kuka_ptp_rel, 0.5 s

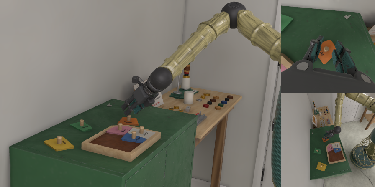R joints 119 41 47 119 52 72 115, 782 -240 965, 63 -32 -71, -45 -89 0, 39. Torso joints 641. Base. Camera 163 1401 1512, 32 -91 -26, -94 -35 6

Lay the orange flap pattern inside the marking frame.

PTP_REL {A1 -2.00, A2 -0.48, A3 -0.70, A4 -2.51, A5 -1.27, A6 -1.76, A7 -0.34}
